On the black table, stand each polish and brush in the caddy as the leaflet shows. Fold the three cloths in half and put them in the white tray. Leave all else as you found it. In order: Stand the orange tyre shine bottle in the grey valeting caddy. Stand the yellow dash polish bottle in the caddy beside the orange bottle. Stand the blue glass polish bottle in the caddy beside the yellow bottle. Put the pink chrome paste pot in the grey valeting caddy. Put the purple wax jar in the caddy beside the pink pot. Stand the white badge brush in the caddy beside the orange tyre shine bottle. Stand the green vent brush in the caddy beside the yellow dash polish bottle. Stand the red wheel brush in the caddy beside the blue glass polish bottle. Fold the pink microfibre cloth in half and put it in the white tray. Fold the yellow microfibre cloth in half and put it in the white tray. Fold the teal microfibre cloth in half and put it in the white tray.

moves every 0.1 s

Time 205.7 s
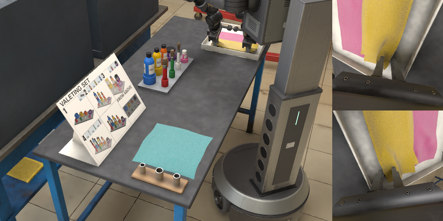C537 R618773753515592536537461584023e636670763 L573773772516592536464539415021e518670725

hold
hold
hold
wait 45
R500498497 L499497498500500501500
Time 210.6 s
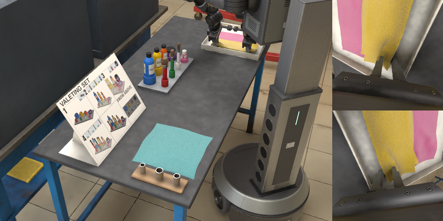C537 R618773753515592536537461584024e636670763 L573773772516592536464539415025e518670725

R499494495499500500500 L498494495
R498488493498500500500 L498487494499500501500
R498483494496500501500 L498482493497500502500
R498478497494500502500 L498478497494500503500
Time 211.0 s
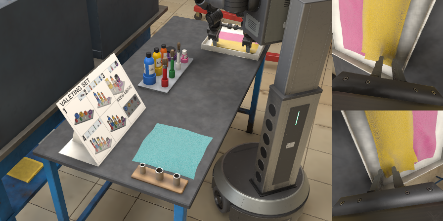C537 R618769750515593534537463585024e636667764 L572769770514593535463537415025e517667725

R500476500493500503500 L500477499492500503500
R501476501492500504500e520476517 L501476502491500504500
R501476501491500504500e519470515 L501475501491500504500
R500477501492500503500e516467512 L501476501492500504500e509484508
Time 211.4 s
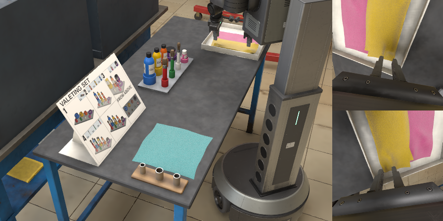C537 R618760751510597524538474589024e643658770 L572760770510597524461526411025e521657729

R500479501493500503500e516472510 L501479501493500503500e513478508
R501484500494500502500 L500485500494500502500
R501489501 L500489501496500502500
R501495501498500501500
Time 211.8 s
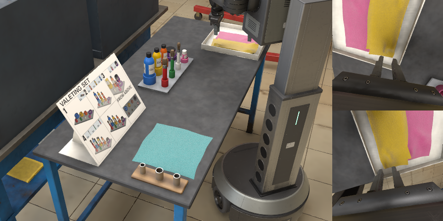C537 R618753751507598516539482590024e648650774 L573753770507598516461518410025e525651731

hold
hold
hold
hold
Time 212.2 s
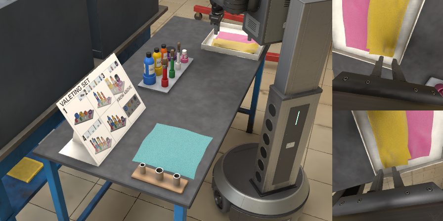C537 R618752751507599516539483591024e649649774 L573753771506599516461517410025e525650731

R502500500500498500517 L501499498499498500517
R504501501499496500500 L501499495499496500500
R508500502498492500500 L501499489498492500500
R511500504498489501500 L501500485498488500500
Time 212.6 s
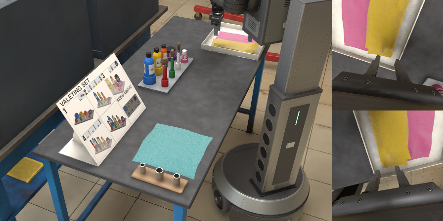C537 R619753751506599515536484592041e651650775 L573752769506599515464516408041e525650731

R512500505497486501500 L501500482497485501500
R513500506497484501500 L502500479497484501500
R513500506497483501500 L504499478497484501500
R512500506497483501500 L504500478497484500500
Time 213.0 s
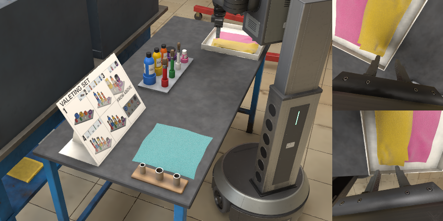C537 R624753754502599512514488598041e659649779 L574752761502599512486512402042e525651731

R511500507496483500500 L505500477496483500500
R510500507496483500500e520495507 L506500477496483500500
R509500508497483500500e519496506 L507500477496483500500
R509499508497483500500e518497505 L508500476496483500500
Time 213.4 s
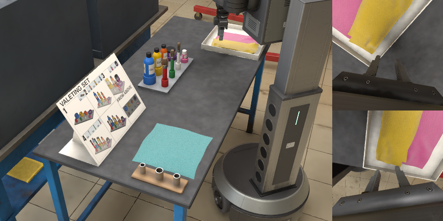C537 R628753756499600507491493599041e668648782 L576752752500600507509507401042e526652732

R508500507496483499500e515497504 L509501476496483499500
R506499508496484499500e513497503 L509499477497484499500
R505500507497485499500 L509500478497485499500
R504500506498486499500 L509500480497486499500
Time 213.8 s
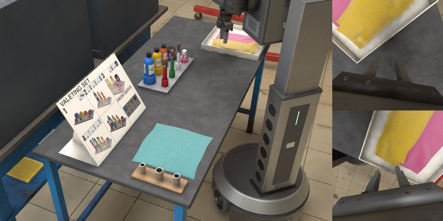C537 R631753759500600502470498595041e673647784 L579752743500600503530503405042e527654733

R503499505498489499500 L507500485497489499500e504500502
R502500503499493499500 L505500490498493500500
R501500502499497500500 L503500495499497500500
hold
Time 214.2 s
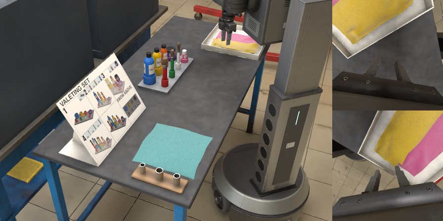C537 R632753761500600500459500591041e675647784 L582752738500600500541500409042e529654733

hold
hold
hold
B500500503
B500500508
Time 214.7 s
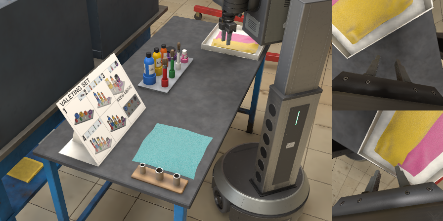C537 R632753761500600500459500591041e675647784 L582752738500600500541500409042e529654733

B500500514
B500500520
B500500526
L499500499 B500500531
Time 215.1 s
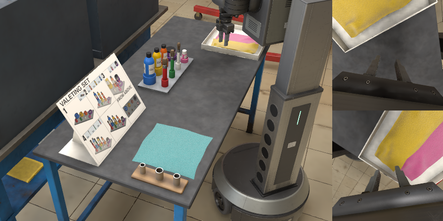C537 R626753760500600500454500589041e668647786 L577752735500600500546500411042e524654727

R499500499 B500500535
B500500541
B500500547
L499500499 B500500551
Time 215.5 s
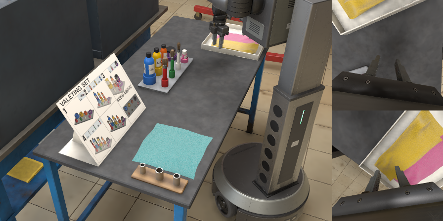C537 R615753758500600500445500584041e651647788 L569752728500600500555500416042e516654712

B500500555
B500500560
L500500500500499500500 B500500563
B500500568
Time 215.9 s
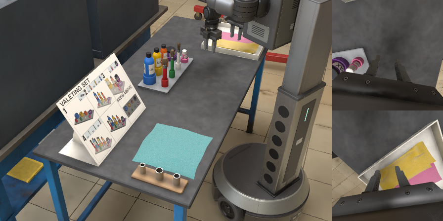C537 R595753751500600500430500571041e628647788 L556752713500600500570500429042e508654690

R499500500 B500500572
L500499499 B500500575
B500500577
B500500580
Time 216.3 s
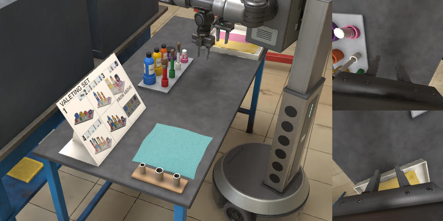C537 R574753739500600500416500554041e598647782 L545752692500600500584500446042e503654659

B500500581
B500500584
B500500585
L500500499 B500500586
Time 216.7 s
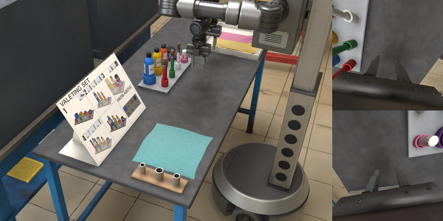C537 R555753720500600500405500532041e568647767 L538752668500600500595500469042e506654625

B500500587
B500500588
B500500587
B500500585
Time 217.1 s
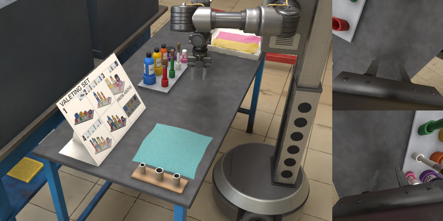C537 R541753696500600500400500506041e541647745 L538752641500600500600500494042e518654592

B500500586
B500500585
B500500582
R501499500 B500500580
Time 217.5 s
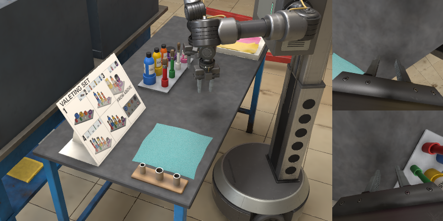C537 R534753669500600500402500481041e521647717 L545752615500600500598500520042e538654563

B500500577
B500500575
B500500572
B500500568
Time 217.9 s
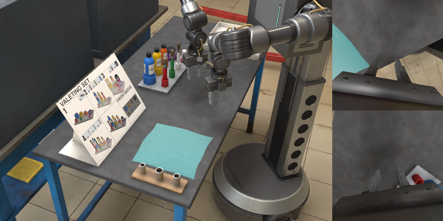C537 R533753645500600500409500459041e510647689 L556752595500600500591500542042e561654542

B500500565
R500500501 B500500562
L500500501 B500500557
B500500552
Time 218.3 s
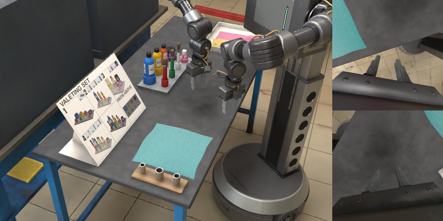C537 R537753625500600500418500443041e506647664 L569752580500600500582500558042e583654529

B500500547
B500500542
R500500501 B500500537
B500500532
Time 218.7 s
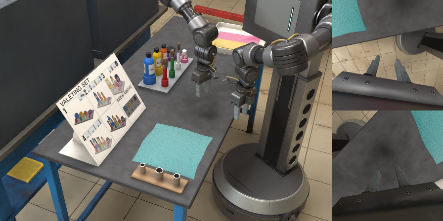C537 R541753612500600500426500433041e506647646 L579752572500600500573500568042e600654523

B500500527
L499500501 B500500521
B500500515
R499500501 L499499501500501500500 B500500510
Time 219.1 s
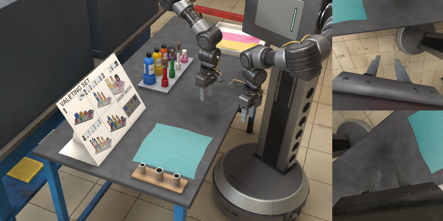C537 R544753606500600500431500428041e507647637 L584753568500600500569500573042e608654521

hold
B508500501
B523500500
B538500500
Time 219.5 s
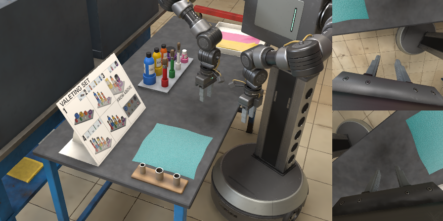C537 R543752603499600500431499427041e504647634 L583752566499600500569501573042e607654518

B545500500
L496503496 B543500500
B533500500
B517500500
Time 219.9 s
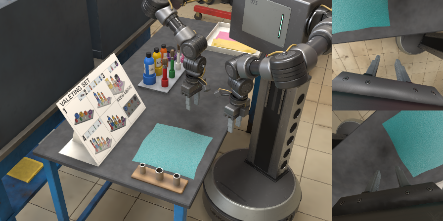C537 R527753590501600501431501427041e491647622 L567753552501600501569499573042e594654506

hold
hold
hold
hold
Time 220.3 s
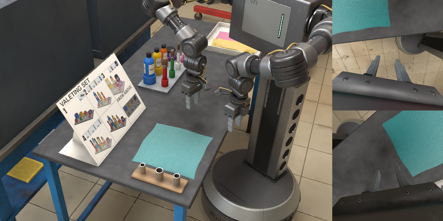C537 R529752591500600500432499427041e490647621 L569752554499600500569501573042e593654506

hold
hold
hold
hold
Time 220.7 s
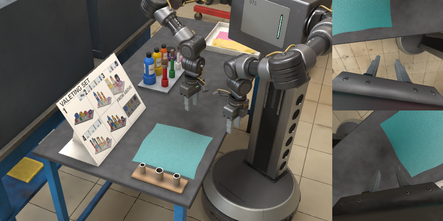C537 R527753590500600500431501427041e490647621 L567753552500600501569499573042e593654506

hold
hold
R494502496500499500500 L495502498500499500500
R488503493500498500500 L491504496500497499500
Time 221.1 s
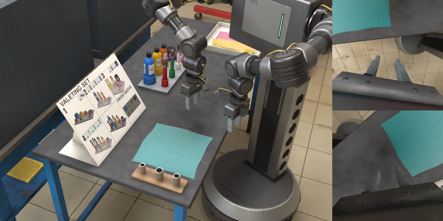C537 R527753590500600500432500427041e490647622 L568752552500600500568500573042e593654506

R480505490500496500500 L486505495500495500500
R473506486500494500500 L480507494500494500500
R467508482500493500500 L475509493500494500500
R463510479500492500500 L471510491500493500500
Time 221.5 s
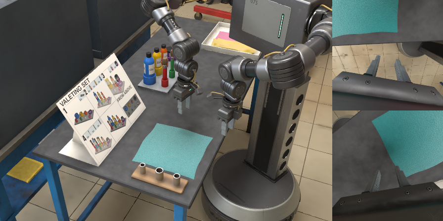C537 R518755585500600500437500422041e488648623 L560755550500600500563500578042e591656507

R461511478500492500500e501504498 L470510490500492500500
R461510478500492500500e503504495 L470510490500492500500
R462509477499492500500e503509495 L471510491500492500500
R462510477499492500500e502516495 L470510490500492501500
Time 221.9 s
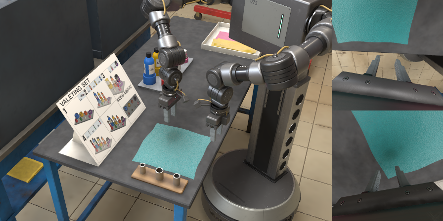C537 R502759576500600500446501416041e489651622 L548759546501600501554499584042e587659511

R462511478500492500500e505519491 L469511491500492501500
R461510477500492501500e509519488 L469511491499492500500
R465509479499493501500e509519487 L472510492499493500500
R469508481499494501500e511519488 L474507492500493500500
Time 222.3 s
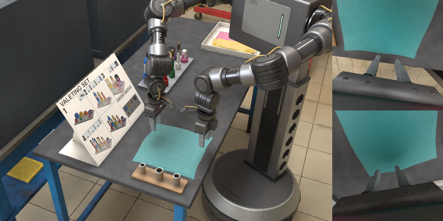C537 R487763567500600500455501410041e492658618 L537763543501600500545499589042e582663517

R477506486500495500500e512517488 L481505494500495501500
R485505490e510516490 L488505497500497501500
R492502494 L493502498
L498501499500499500500
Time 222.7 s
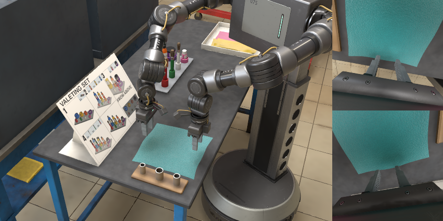C537 R481765563501600501460501409041e496664614 L531765541500600500541500591042e579665520

L500499500
R500499501
hold
hold
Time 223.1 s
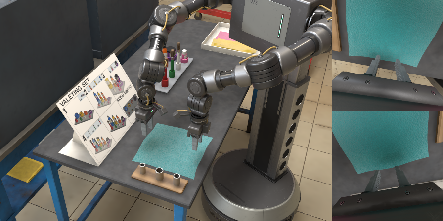C537 R480765563500600500459501409041e496664614 L531765541500600500540499592042e579665520

R501506498500499500500 L501506499
R503512497 L503512498500499500500
R505520496500498501500 L505519497
R505522494499498501500 L506522496499499500500
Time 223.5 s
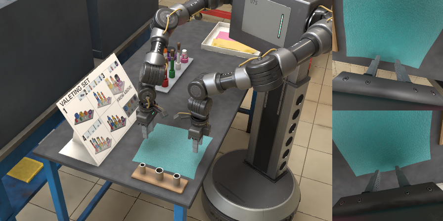C537 R481769562500600500461500408041e498668613 L532769540500600500539499592042e580668520

R505521495 L506522497499499501500
R504517496500499500500e510519495 L504517498
R502510498500499500500 L502510499
R501504499
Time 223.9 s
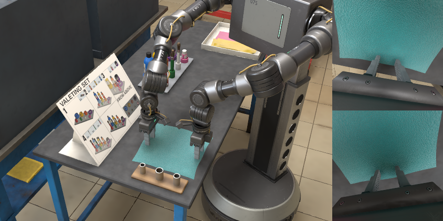C537 R483776560500600500463500407041e501674610 L533776539499600500538501592042e581673520

hold
hold
R500501500 L501501500
R500503500 L501503500500499499500
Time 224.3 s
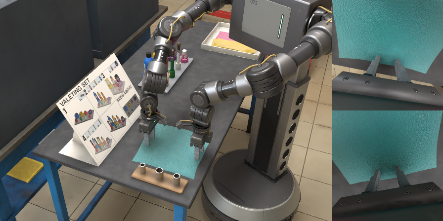C537 R483777560500600500463500407041e501675610 L533777539499600500538501592042e581673520

R500504500 L500504500
R500504500 L500504501
R500504500
hold
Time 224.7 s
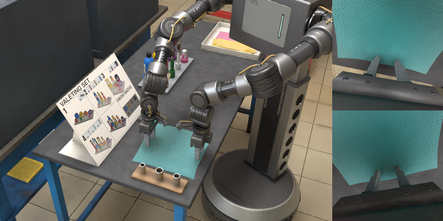C537 R483777560500600500463500407041e502676610 L534777539500600499538500593041e580674521

R500503500 L500503500501500500500
hold
hold
hold
R500503500500500500490 L500503500500500500490
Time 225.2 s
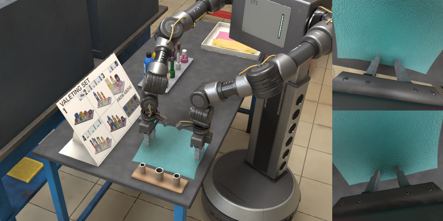C537 R483777560500600500463500407041e502676610 L534777539500600500538500593041e581674521

R500503500500500500490 L500503500500500500490
R500503500500500500490
hold
hold
hold
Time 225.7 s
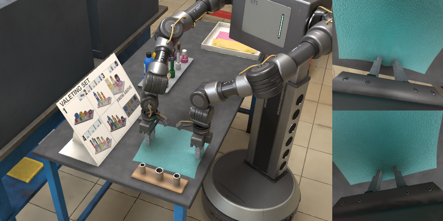C537 R483777560499600500463500407032e502676610 L534777539500600500538500593032e581674521

R500503500500500500493 L499503500500500500493
hold
hold
L500502499
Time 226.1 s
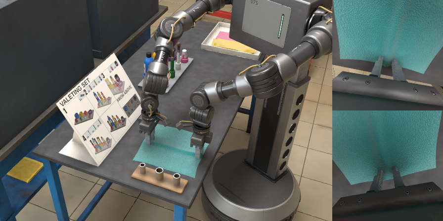C537 R483777560499600500463500407026e502676610 L534777540500600500538500593026e581674521

R500503499500500499492 L500503499500500500492
hold
hold
hold
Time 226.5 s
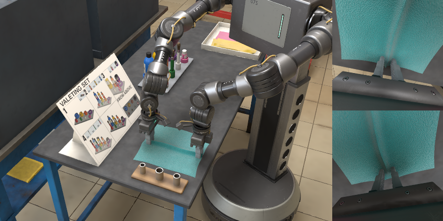C537 R483777560500600500462500407019e502676610 L534777539500600500538500593019e581674520

R500503500500500500492 L499502499500500500492
L499503499
hold
hold
R500503500500500500494 L500503499500500500494
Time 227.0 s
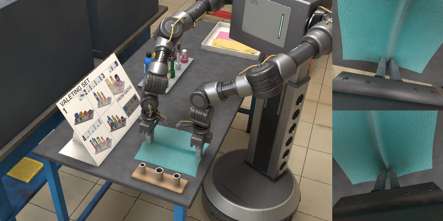C537 R483777560499600500462500407012e502676610 L534777539500600500538500593012e581674521

R500503500500500500494 L500502499500500500494
L500503500
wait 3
R500504500
L500502500
R500503500
L500503500
hold
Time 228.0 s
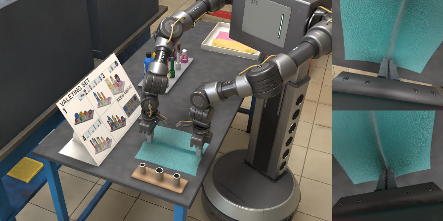C537 R483777560499600500462500407003e502675610 L534777539500600500538500593003e581674521

hold
hold
hold
hold
hold
hold
hold
hold
hold
hold
hold
hold
hold
hold
hold
R500504500
L500502500
R500503500
L500503500
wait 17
R500504500
hold
R500503500
hold
hold
R500502500 L500502500
L500501500
R500501500 L500500500
R500500500
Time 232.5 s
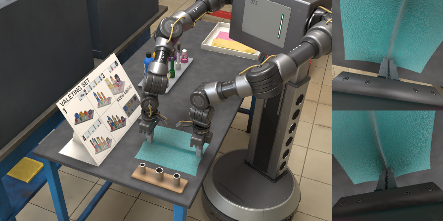C537 R483777560499600500462500407003e502675610 L534777539500600500538500593003e581674520

R500500500500500500495
hold
L500500500
hold
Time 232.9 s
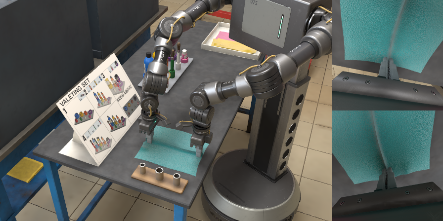C537 R483777560499600500462500407002e502675610 L533777539500600500538500593003e581674520

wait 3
R500497500500500499500 L500497500
R500492500 L500492500
R500485500 L500485500
R500479500 L500479500
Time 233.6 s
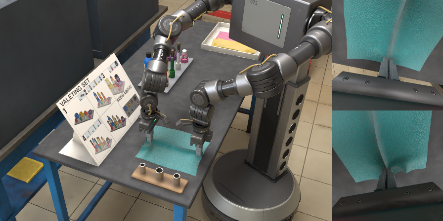C537 R483774560500600500462500407002e500673611 L533774539500600500538500593003e581672519

R500474500 L500474500
R500471501 L501471500
R500470500 L500470500
R500470501 L500470500
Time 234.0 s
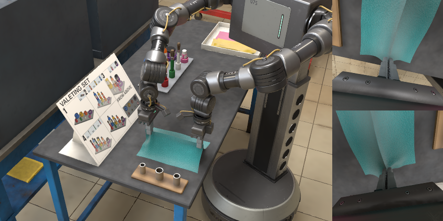C537 R483764560500600500462500407002e497665613 L534763539500600500538500593003e582665517

R500470500 L500470501500501499500e500477498
R500470500 L501471500e499477498
R501470500 L500470500e501477498
R502470501 L501471500
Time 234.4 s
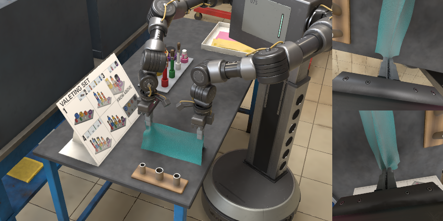C537 R483752560500600500462500407002e494657615 L533752539501600500539500592003e582656516

R505471504500502500500 L504471501500501500500
R510473507500503500500 L508473502500502500500
R515477511500504500500 L512477504500504500500e506477496
R520482515500505499500 L515483506500506500500e506475497
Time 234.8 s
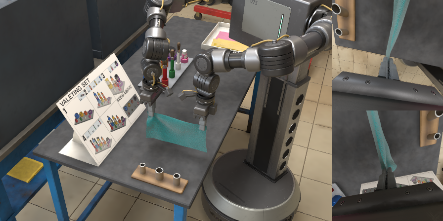C537 R486741562500600500459499409002e491649619 L536741540500600500541500591003e585648514

R524488518500506499500e489489517 L518488506500507500500
R525492518500507500500 L520491506500507500500
R527494518500508500500e493493512 L521494507500507500500
R528495518501508499500e496489509 L521495506500507500500
